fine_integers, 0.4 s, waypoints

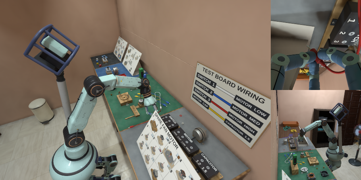R 531 -19 139, 15 -55 -82, 93 -19 30, 6, tips 0 -8 142, 12 5 144, -11 3 143. Base. Camera 251 -664 899, 18 78 -59, 95 -29 -9
53121,-1868,13859,20534,15374,-2874,604,0,-840,14228,1178,534,14428,-1139,282,14338,0,0,0

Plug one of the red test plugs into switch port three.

61069,-5881,13173,20977,12313,2624,0,0,-937,14227,-227,167,13635,362,285,13637,0,1,0
